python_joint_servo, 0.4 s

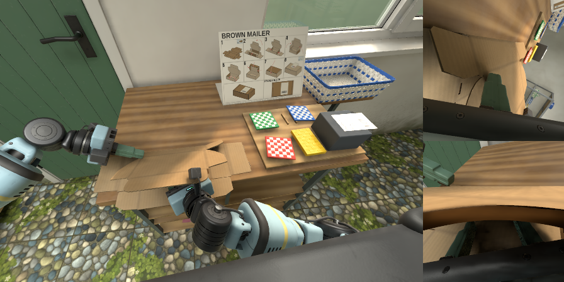R joints 54 16 -69 120 -25 -70 56, 465 43 17, 86 34 -38, 37 -93 0, 60. L joints 80 47 -54 93 115 -66 28, 527 150 63, -3 -84 -54, 5 -54 84, 0. Torso joints 356. Base. Head -10 50. Camera 205 -13 472, 63 -11 -77, -18 -98 0
right.servo_j([0.948, 0.277, -1.202, 2.087, -0.438, -1.227, 0.979])
right.gripper.move(0.060)
left.servo_j([1.396, 0.827, -0.935, 1.616, 2.001, -1.146, 0.486])
left.gripper.move(0.000)
torso.move(0.356)
base.move(0.000, 0.000, 0.000)
head.move(-0.179, 0.881)

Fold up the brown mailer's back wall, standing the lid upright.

right.servo_j([0.928, 0.340, -1.355, 2.246, -0.613, -1.375, 0.841])
right.gripper.move(0.022)
left.servo_j([1.388, 0.821, -0.951, 1.625, 1.967, -1.131, 0.476])
torso.move(0.357)
head.move(-0.177, 0.878)
